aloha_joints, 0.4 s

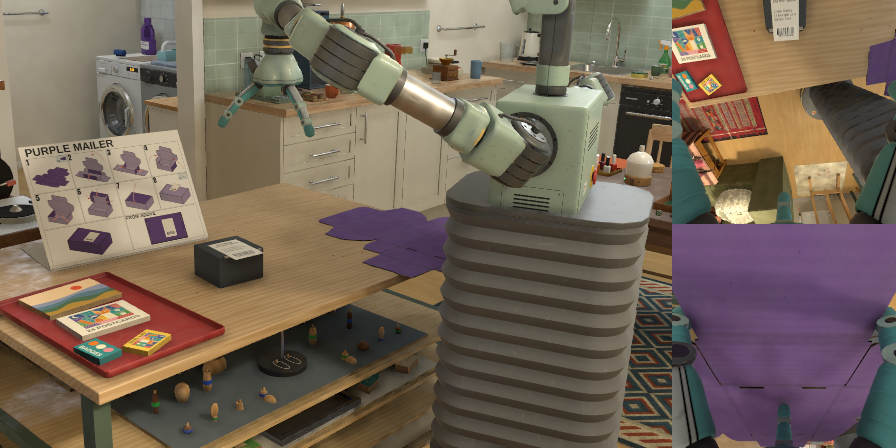R joints 67 101 -103 117 -108 59 43, 240 -494 886, 5 17 -98, -69 72 9, 142, tips 0 -98 136, 85 50 136, -81 47 139. L joints 125 38 -104 83 -108 127 -90, 509 242 1270, 0 0 -100, 0 -100 0, 142, tips 0 109 127, 94 -54 130, -94 -54 130. Torso joints 444. Base. Camera -227 1686 1587, 37 -88 -30, -92 -39 3
[2.184, 0.656, -1.810, 1.457, -1.893, 2.210, -1.564, 1.00, 0.000, 0.109, 0.127, 0.094, -0.054, 0.130, -0.094, -0.054, 0.130, 1.161, 1.764, -1.790, 2.035, -1.890, 1.028, 0.758, 1.00, 0.000, -0.098, 0.136, 0.085, 0.050, 0.136, -0.081, 0.047, 0.139, 0.444, 0.000, 0.000, 0.000]

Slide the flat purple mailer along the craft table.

[2.183, 0.656, -1.810, 1.457, -1.893, 2.210, -1.564, 1.00, 0.000, 0.110, 0.127, 0.095, -0.055, 0.129, -0.095, -0.055, 0.129, 1.152, 1.779, -1.794, 2.037, -1.880, 1.021, 0.729, 1.00, -0.001, -0.096, 0.137, 0.083, 0.047, 0.137, -0.081, 0.046, 0.139, 0.444, 0.000, 0.000, 0.000]
